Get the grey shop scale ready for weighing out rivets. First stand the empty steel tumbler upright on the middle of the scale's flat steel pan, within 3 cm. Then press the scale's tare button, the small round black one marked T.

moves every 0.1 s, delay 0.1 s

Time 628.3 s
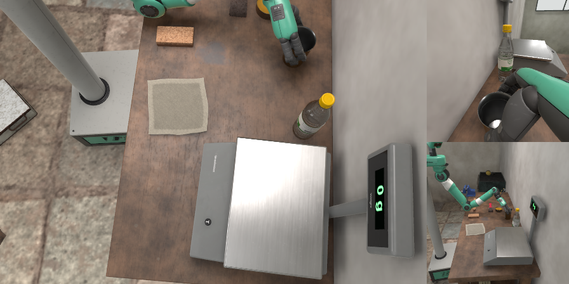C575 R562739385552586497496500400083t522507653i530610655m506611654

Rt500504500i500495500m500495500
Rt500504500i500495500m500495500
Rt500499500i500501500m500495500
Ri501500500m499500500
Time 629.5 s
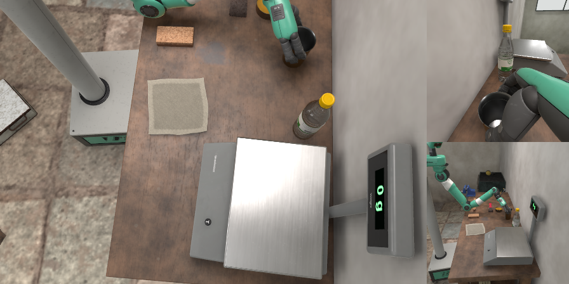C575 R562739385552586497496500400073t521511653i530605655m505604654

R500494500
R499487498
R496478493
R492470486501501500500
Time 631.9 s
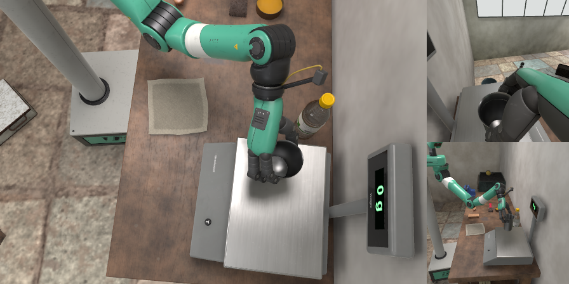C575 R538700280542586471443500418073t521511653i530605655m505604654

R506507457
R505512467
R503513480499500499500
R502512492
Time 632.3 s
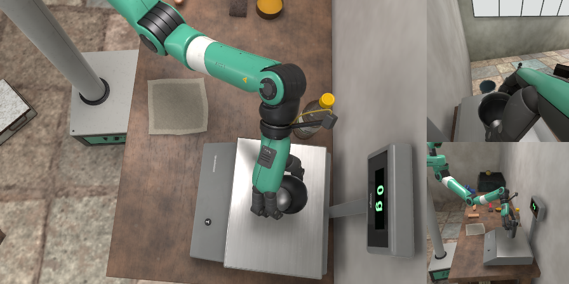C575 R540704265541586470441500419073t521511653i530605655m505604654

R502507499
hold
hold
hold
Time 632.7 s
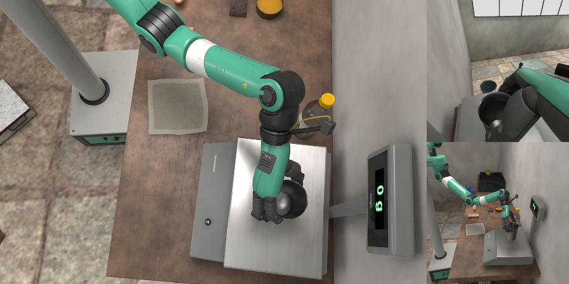C575 R540706265542585469441500419073t521511653i530605655m505604654

R500504500t500516499i500489499
R500507500
R499509500
R499508500
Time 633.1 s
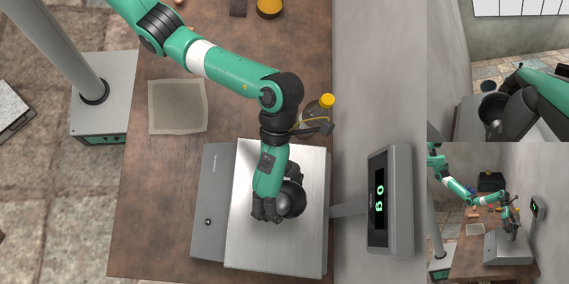C575 R540708265542585469441500419072t521511653i530605654m505604654

R500506500
R500504500t500512500i500492500m501496500
R500502500t500504500i500497500m500499500
Rt500499500i500501500m500501500
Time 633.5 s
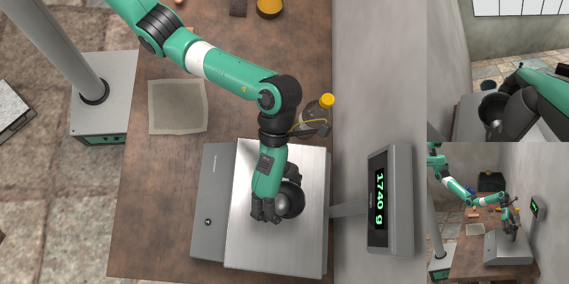C575 R540710265542585469441500419073t521511653i530605655m506604654

Rt500499500i500501500m500501500
Rt500499500i500502500m500502500
Rt500498500i500502500m500503500
Rt500498500i500502500
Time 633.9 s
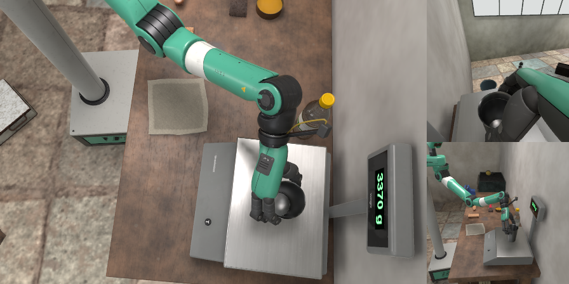C575 R540711265542585469441500419078t521509653i530607654m505607654

hold
hold
hold
R496497503t500494500i500506500m500506500
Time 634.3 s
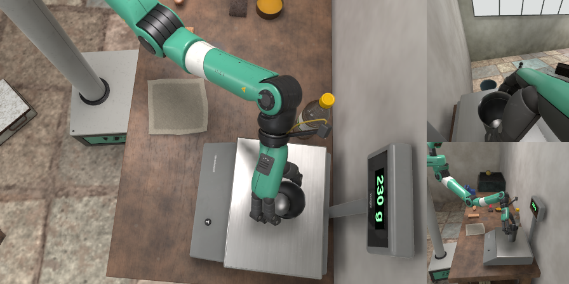C575 R540711265542585469441500419080t521508653i530608655m505608654

R491495507t500489500i500511500m500511500
R482495511t500486500i500514500m500515500
R473496513
R464503511
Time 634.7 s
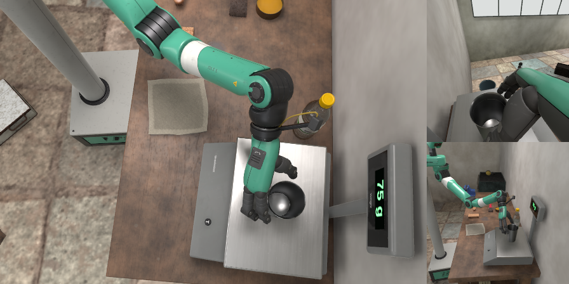C575 R534709268542585469441500419107t521494654i530622655m505622655

R458512507
R455520498
R454524489501500501500
R456526481
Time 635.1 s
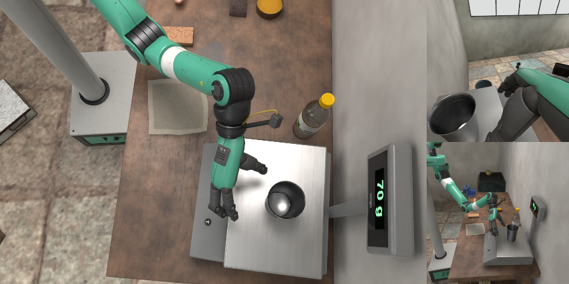C575 R513716268542585469441500419112t521492653i530624655m505624654

R458524476
R460523473501500501500
R461522471
R462522469
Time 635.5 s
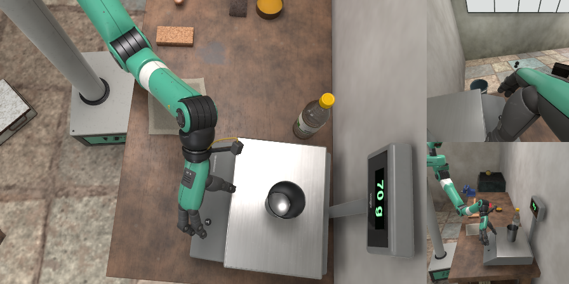C575 R495727256541586471441500419112t521492653i530624655m505624654

R463521468
R467519471
R473515476
R481510484500501501500
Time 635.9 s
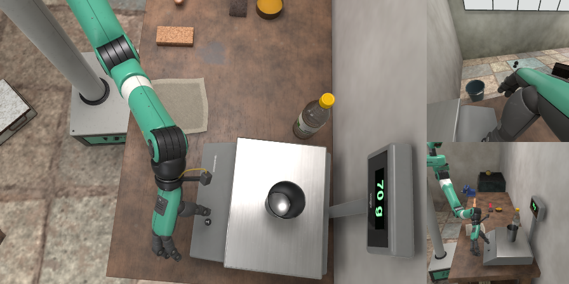C575 R481735243541586471441501419112t521492653i530624655m505624654

R488506490
R495502495
hold
hold
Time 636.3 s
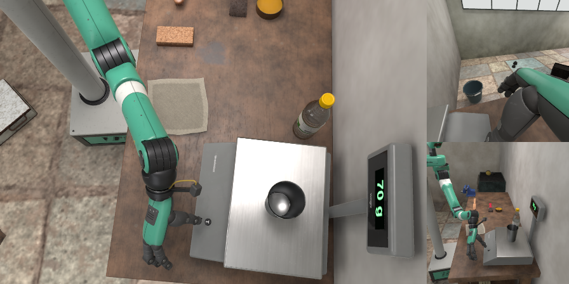C575 R478737241540587471441500419112t521492653i530624655m505625654

hold
R503504500
R505508499
R507512498
R509514498
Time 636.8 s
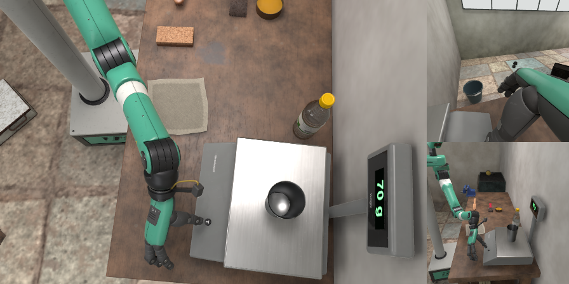C575 R479739240540587471441500420112t521492653i530624655m505625654

R509513499
R506510500
R504506500
R503505499
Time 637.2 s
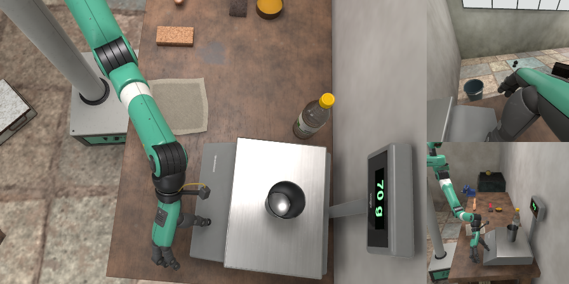C575 R482744240540587470441500420112t521492653i530624655m505625654

Rt501500500
hold
Rt502500500
hold
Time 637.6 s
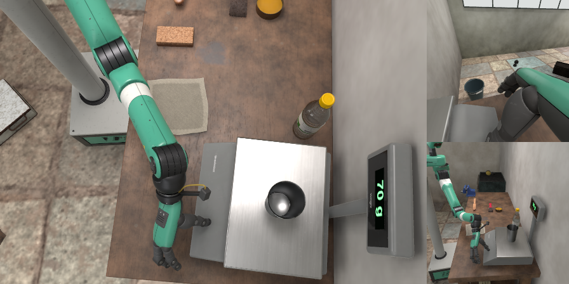C575 R483745240541587471441501419112t520492653i530624655m505625654

R501502501
R500499501
R497494501t502500500
R493484501t502500500
R489476501t501500500
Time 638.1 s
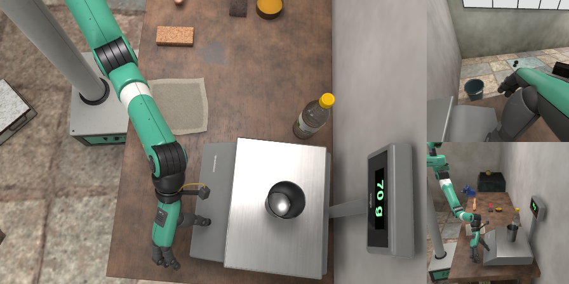C575 R481741240540587471441500419112t522492653i530624655m505625654

R487468501t499500500
R486464502
R487463502
R488463501
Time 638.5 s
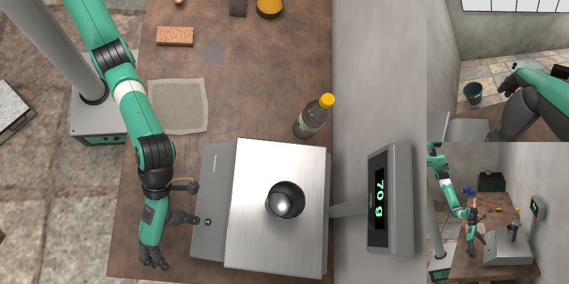C575 R475726241540587470440500420112t522492653i530624655m505625654

R489462501
R489462501
R490467501
R492472501
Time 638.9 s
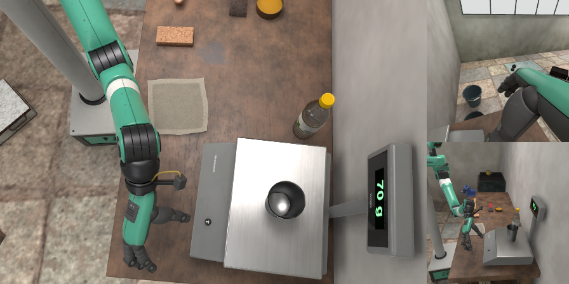C575 R470710241540587470441500420112t521492653i530624655m505625654

R495480500
R497487500
hold
R500498500
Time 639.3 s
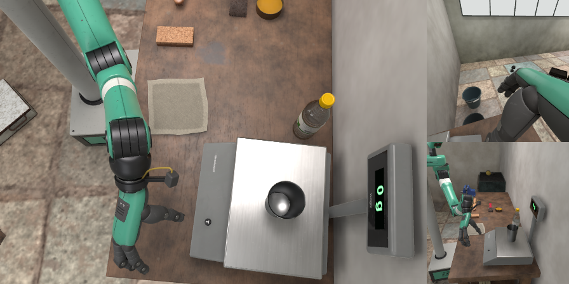C575 R469704241540587470441500420112t521492653i530624655m505625654

hold
hold
hold
hold
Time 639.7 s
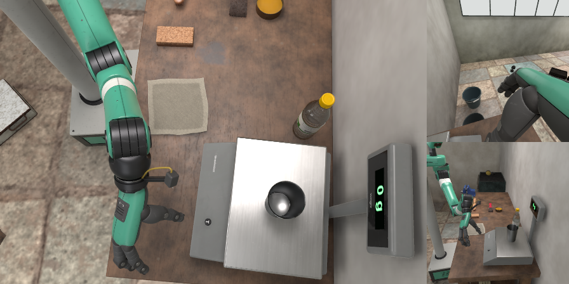C575 R469704241540587470441500420112t521492653i530624655m505625654

hold
hold
hold
hold
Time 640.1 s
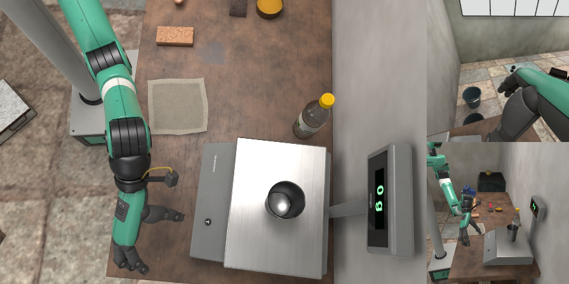C575 R469704241540587470441500420112t521492653i530624655m505625654

done
